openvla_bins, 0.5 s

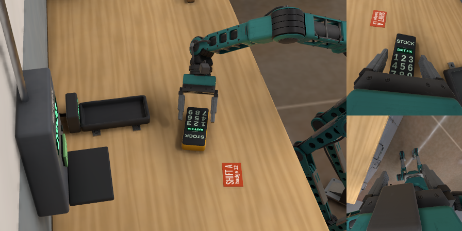R 409 -487 1881, 1 72 70, 58 -57 58, 94. L 69 5 1700, -9 99 -10, -99 -8 10, 84. Camera 1238, -1 -72 -70

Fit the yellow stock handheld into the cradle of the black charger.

128 128 128 128 128 128 255 128 133 132 128 128 128 228
